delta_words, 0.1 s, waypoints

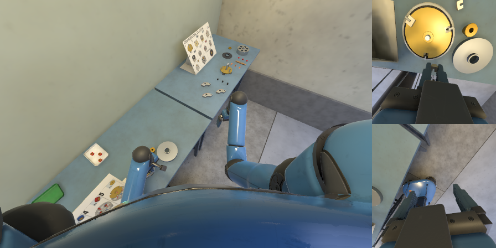R 246 715 425, 0 100 0, 99 0 17, 94. L -185 787 181, 0 100 0, 56 0 83, 17. Base. Camera 895, 0 86 51, 100 0 0

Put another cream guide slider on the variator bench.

R right 0 L right 33 down 44 away 16 tipaway 0 close 9 B500500500
